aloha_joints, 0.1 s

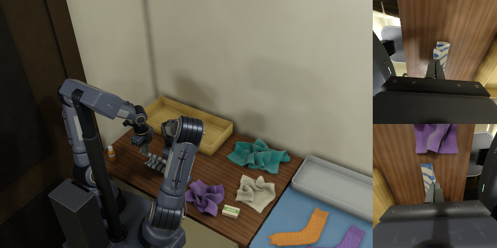R joints -30 31 7 110 -27 53 -35, 373 -11 120, 4 0 -100, -100 0 -4, 2. L joints -4 15 12 120 -30 52 -54, 369 165 126, 5 0 -100, 100 0 5, 2. Torso joints 493. Base. Camera -607 -828 1376, 62 47 -63, 57 -82 -5
[-0.078, 0.267, 0.204, 2.100, -0.529, 0.903, -0.947, 0.02, -0.532, 0.548, 0.121, 1.911, -0.464, 0.919, -0.605, 0.02, 0.493, 0.000, 0.000, 0.000]

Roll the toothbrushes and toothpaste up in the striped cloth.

[-0.087, 0.250, 0.198, 2.171, -0.557, 0.845, -0.904, 0.00, -0.558, 0.539, 0.112, 1.975, -0.489, 0.863, -0.554, 0.00, 0.493, 0.000, 0.000, 0.000]
